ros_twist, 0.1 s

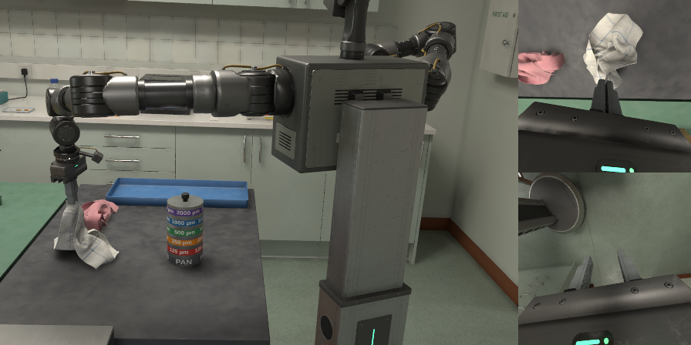R 399 -300 291, 0 0 -100, 96 -26 0, 44. L 376 679 174, 8 -5 -100, -81 58 -9, 2. Base. Camera -1167 774 743, 87 -38 -30, -39 -92 5

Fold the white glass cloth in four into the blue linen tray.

right_twist: {linear: {x: 0.000, y: 0.000, z: 0.000}, angular: {x: 0.00, y: 0.00, z: 0.00}}
right_gripper: {position: 0.044}
left_twist: {linear: {x: 0.066, y: -0.149, z: 0.165}, angular: {x: 0.04, y: 0.04, z: 0.07}}
left_gripper: {position: 0.000}
cmd_vel: {linear: {x: 0.000, y: 0.000}, angular: {z: 0.00}}
